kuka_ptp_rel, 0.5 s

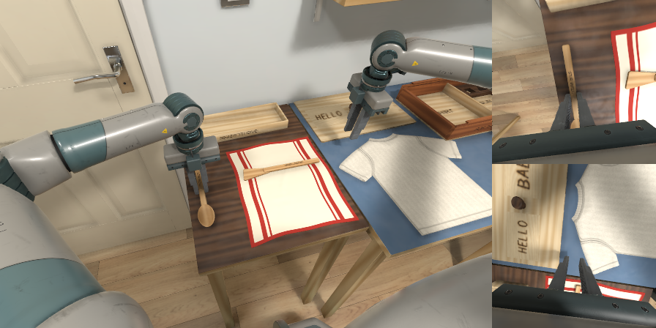R joints 83 48 -83 104 -98 90 -34, 620 -278 80, 8 0 -100, -100 1 -8, 26. L joints 83 42 -93 108 -98 85 -112, 573 208 18, 0 0 -100, 2 -100 0, 16. Torso joints 623. Base. Camera 104 182 598, 66 -15 -73, -25 -97 -2

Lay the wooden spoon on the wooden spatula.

R: PTP_REL {A1 -0.01, A2 -0.02, A3 0.00, A4 -0.08, A5 0.01, A6 -0.01, A7 -0.06}
L: PTP_REL {A1 3.81, A2 -5.30, A3 3.10, A4 -0.76, A5 4.37, A6 4.58, A7 20.29}
L: GRIP(0.0)
